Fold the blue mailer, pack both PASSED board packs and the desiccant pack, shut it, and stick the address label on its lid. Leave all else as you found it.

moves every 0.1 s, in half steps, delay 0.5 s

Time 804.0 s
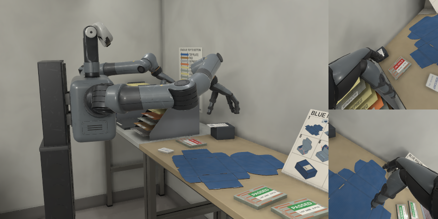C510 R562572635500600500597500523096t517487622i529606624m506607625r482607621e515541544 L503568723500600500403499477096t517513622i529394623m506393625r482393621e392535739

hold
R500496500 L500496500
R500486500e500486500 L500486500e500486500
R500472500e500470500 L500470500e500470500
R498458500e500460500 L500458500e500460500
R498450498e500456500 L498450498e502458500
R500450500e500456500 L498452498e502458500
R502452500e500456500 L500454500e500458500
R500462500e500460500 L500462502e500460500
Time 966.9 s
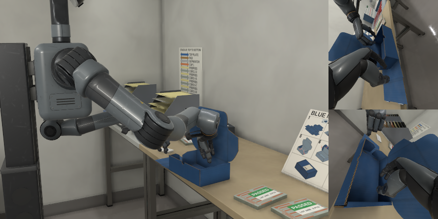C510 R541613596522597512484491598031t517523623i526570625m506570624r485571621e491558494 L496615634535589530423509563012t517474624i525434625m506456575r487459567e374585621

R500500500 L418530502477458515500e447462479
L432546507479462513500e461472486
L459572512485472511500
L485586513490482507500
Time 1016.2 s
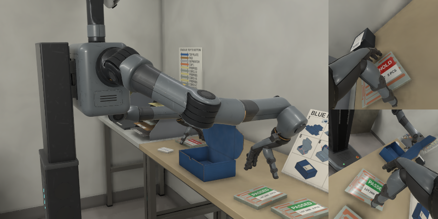C510 R582609544500600500442500581096t517487622i529604624m506607625r482607621e524543488 L537630722500600500412500452096t517527615i531381615m506379616r481380613e440575663

L437472447500486500500
L429486440498484500500
L427492440498484502500
L427496438500484502500
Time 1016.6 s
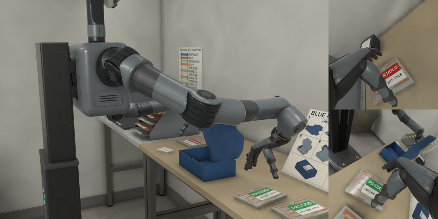C510 R583609544500600500442500581096t517487622i529604624m506607625r482607621e524543488 L536615721500600501413501451096t517527615i531381615m506380616r481380613e438575665

L429496438500482502500
L429496438498482500500
L433496443498484500500
L440498451500488502500
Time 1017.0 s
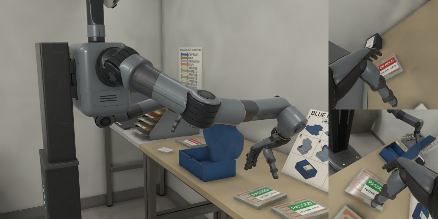C510 R582609544500600500442500581096t517487622i529604624m506607625r482607621e524543488 L522609709501600500418501443096t517527615i531381615m506380616r481380613e425580658

L460498466500492502500
L483500483
hold
hold
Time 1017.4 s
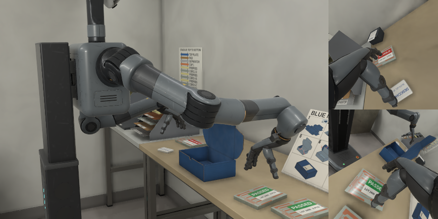C510 R583609544500600500442500581096t517487622i529604624m506607625r482607621e524543488 L506608696501600500426501432096t517527615i531381615m506380616r481380613e411585646

hold
hold
hold
Rt500497499i501506498m500502499r500500499
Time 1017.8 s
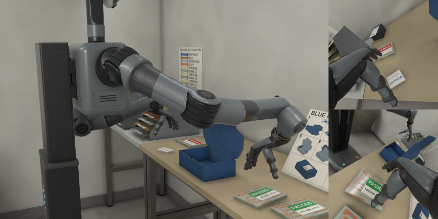C510 R582609544500600500442500581096t517487622i529604624m506607625r482607621e524543488 L499608690501600500430501429096t517527615i531381615m506380616r481380613e403585638

Rt500489495i501510495m500508495r500504497
Rt500481489i502520487m500515490r499509494
Rt500480486i502520485m500516488r498518488
Ri501513490m500516488r498519486
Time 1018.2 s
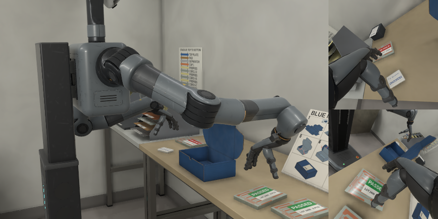C510 R582609544500600500442500581096t517487622i529604624m506607625r482607621e524543488 L499608690500600500430500429096t517527615i531381615m506380616r481380613e403585638

Ri501508493
Rm500506495r499507494
hold
R500504500t500502502i499496504m500497503r500497503
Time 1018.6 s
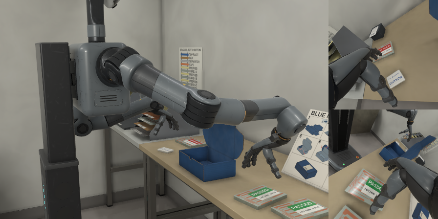C510 R583609544500600500442500581096t517477617i530614619m506614620r482611619e524543488 L499608690500600500430500429096t517527615i531381615m506380616r481380613e403585638

R498528498t500506506i499494505m500492507r501492507
R498554498t500509508i499494505m500495504r501495504
R498574498500498500500i499493505m500495504r501495504
R500582498i500498501m500499500r500496503
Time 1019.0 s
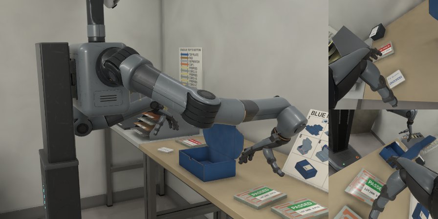C510 R582609544500600500442500581096t517464607i532630607m506630608r480630605e524543488 L499608690500600500430500429096t517527615i531381615m506380616r481380613e403585638

R498576500t500507504i500495502m500497501
R498562500t500501500i500498501m500497502
R498546498t500503501i500497502m500498501
R500534498t500511505i500493504m500497502
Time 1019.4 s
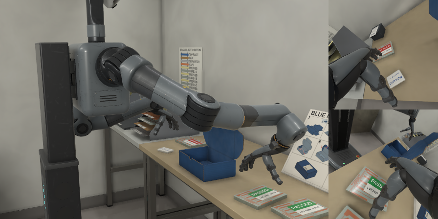C510 R582617544500600500442500581096t517470613i531624612m506624613r480624610e523545490 L499608690500600500430500429096t517527615i531381615m506380616r481380613e403585638

R500518500t500496498i500501500m500500501
Rt500499500i500502499m500500501
Rt500506503i500498501m500497501
R500510500t500515507i500492503m500495502
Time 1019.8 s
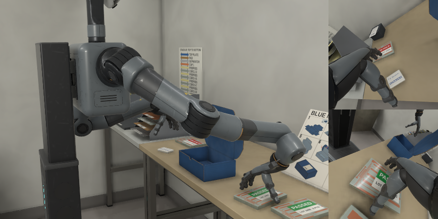C510 R582632543499600500441500581096t517475616i531619614m506621615r481620613e524552497 L499608690500600500430500429096t517527615i531381615m506380616r481380613e403585638

Rt500519508i500490504m500493503r500495503
R498506500t500522508i500490504m500492503
R498502500t500521508
Rt500519506i500493503
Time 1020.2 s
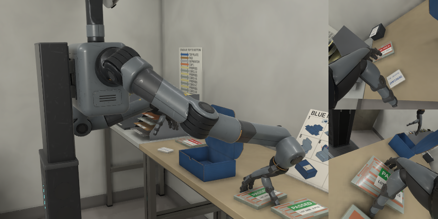C510 R582634543500600500441500581096t517474615i531619615m506621615r481620613e524553499 L499608690500600500430500429096t517527615i531381615m506380616r481380613e403585638

R498504500502500502500t500517505i500494502m500497501r500499501 L502500500
Rt501525504i499486506m500489506r500495503
R498504502i499485506r501492505
R498504502
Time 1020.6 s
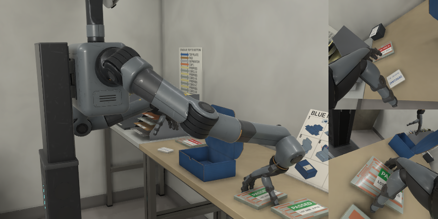C510 R582634543501600499441501581096t516481619i530611618m506617617r481616615e524553498 L499608690500600500430500429096t517527615i531381615m506380616r481380613e403585638

Ri499484505r500497501
Rm500493502r500496501
R500506498t502522504i499485504
Rt502523504i499485504r500498501
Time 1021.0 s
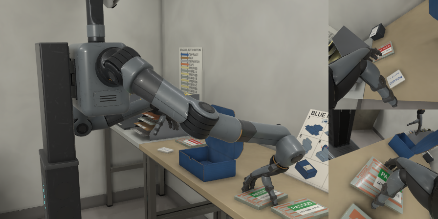C510 R582633543501600499441501581096t515487621i530610620m506614619r481613617e524552498 L499608690500600500430500429096t517527615i531381615m506380616r481380613e403585638

hold
hold
R500504498
R500502498t502524504r500497501
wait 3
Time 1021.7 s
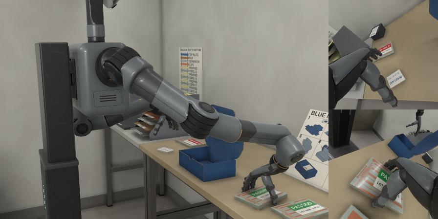C510 R582633544500600500441500581096t516487621i529609621m506611621r482610619e524552498 L499608691500600500430500429096t517527615i531381615m506380616r481380613e403585638

Ri499483504r500496501
hold
hold
R500464498
R500424498e498466458
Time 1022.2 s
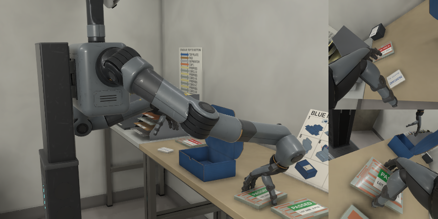C510 R582633543500600500441500581096t516488621i530610621m506611621r482610619e524552498 L499608691500600500430500429096t517527615i531381615m506380616r481380613e403585638

R498394502500506500500
R490390503502514500500
R484412507504530500500i499482505m500495501r500495501
R477446511504544500500
